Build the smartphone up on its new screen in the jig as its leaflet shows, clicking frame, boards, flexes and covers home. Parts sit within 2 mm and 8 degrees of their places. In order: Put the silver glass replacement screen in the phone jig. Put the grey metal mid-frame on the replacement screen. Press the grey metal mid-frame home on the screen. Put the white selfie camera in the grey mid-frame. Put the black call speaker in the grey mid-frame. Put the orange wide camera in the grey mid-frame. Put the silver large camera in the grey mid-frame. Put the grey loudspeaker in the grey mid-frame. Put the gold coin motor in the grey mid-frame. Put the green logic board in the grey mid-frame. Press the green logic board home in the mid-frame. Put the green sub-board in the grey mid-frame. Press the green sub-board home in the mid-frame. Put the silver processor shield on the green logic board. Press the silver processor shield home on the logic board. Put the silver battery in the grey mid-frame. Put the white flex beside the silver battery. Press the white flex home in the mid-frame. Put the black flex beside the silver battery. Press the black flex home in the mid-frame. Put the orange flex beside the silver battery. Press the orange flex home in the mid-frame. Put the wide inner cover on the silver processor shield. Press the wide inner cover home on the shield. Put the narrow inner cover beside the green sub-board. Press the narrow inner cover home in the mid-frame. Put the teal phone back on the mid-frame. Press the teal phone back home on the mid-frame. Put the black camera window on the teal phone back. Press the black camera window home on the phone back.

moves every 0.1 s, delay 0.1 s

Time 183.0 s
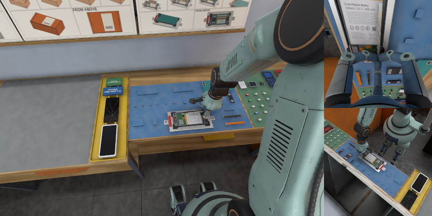C557 R554658347501600506536494593003t500490632i508505633m492504633e553522296

R491500499
R483501498
R486502498500501500500i497499498m501499499
R494503499
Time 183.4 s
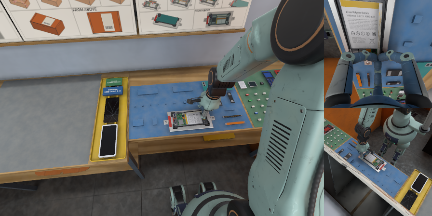C557 R551659346501600506536494593003t500490632i508505633m492504633e551522296

R498503500
R499503500
hold
hold
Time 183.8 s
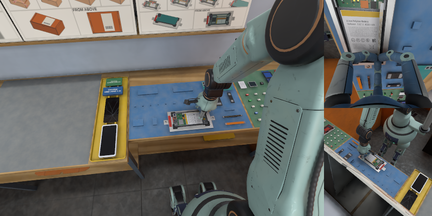C557 R549660346501600506537494593003t500490632i508505633m492504633e550522297

Ri498499499m502500499
hold
Ri499499499
Ri499500500m501500500
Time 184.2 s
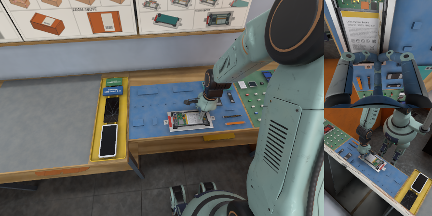C557 R549660346501600506537494593003t500490632i508505633m492504633e550522297

Rt500499500i501501500m499500500
Rt500496500i503502500m497502500
Rt500494500i505503500m495503500
Rt500496500i505503500m495503500
